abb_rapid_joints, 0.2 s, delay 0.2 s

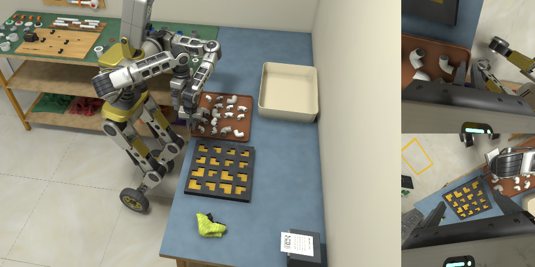R joints 147 37 -119 94 -46 98 -132, 392 -186 341, 0 0 -100, 0 100 0, 110. L joints 93 4 -103 97 -88 77 17, 355 -58 31, 0 0 -100, -97 -24 0, 14. Torso joints 359. Base. Camera 924 -1141 1292, -29 62 -73, 91 41 -2
T_ROB_R: MoveAbsJ [147.3,37.0,-118.9,93.8,-46.4,97.9,-132.0], vmax, fine, tool0;
T_ROB_R: g_MoveTo 110.0;
T_ROB_L: MoveAbsJ [93.2,4.0,-103.2,97.1,-88.2,76.6,16.7], vmax, fine, tool0;
T_ROB_L: g_MoveTo 13.5;
Set_torso [358.9];
Set_base [0.0,0.0,0.0];

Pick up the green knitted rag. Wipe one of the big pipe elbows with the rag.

T_ROB_R: MoveAbsJ [147.5,36.8,-118.8,93.2,-46.3,98.3,-132.1], vmax, fine, tool0;
T_ROB_L: MoveAbsJ [101.7,5.1,-96.8,97.7,-79.0,82.7,15.4], vmax, fine, tool0;
Set_torso [355.9];
Set_base [0.2,0.1,0.0];
